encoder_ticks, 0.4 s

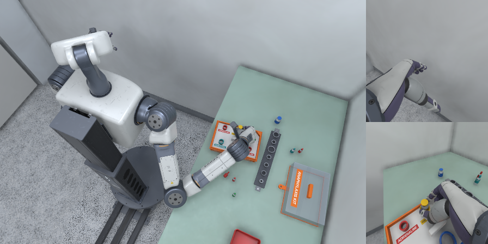R joints -40 20 67 124 74 -67 25, 285 -520 61, 45 44 -77, 70 -71 1, 9, tips 18 30 124, 15 62 126, 7 45 62, -10 42 56, -22 42 51. L joints -1 21 19 139 27 -83 66, 483 306 135, 53 -52 -67, -70 -71 0, 96, tips 15 12 123, 21 -106 124, 4 -106 125, -13 -107 122, -28 -104 102. Torso joints 681. Base. Camera -302 -505 1171, 41 21 -89, 41 -91 -2
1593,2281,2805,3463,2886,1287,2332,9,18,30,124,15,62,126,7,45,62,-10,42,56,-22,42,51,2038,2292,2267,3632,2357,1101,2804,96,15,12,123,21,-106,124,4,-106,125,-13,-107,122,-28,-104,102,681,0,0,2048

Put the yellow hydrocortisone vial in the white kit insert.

1593,2281,2805,3463,2887,1287,2332,19,17,22,124,15,70,125,7,45,66,-10,41,59,-22,41,53,2038,2292,2268,3632,2357,1101,2804,96,15,12,123,21,-106,124,4,-107,125,-13,-107,122,-28,-104,103,681,0,0,2048
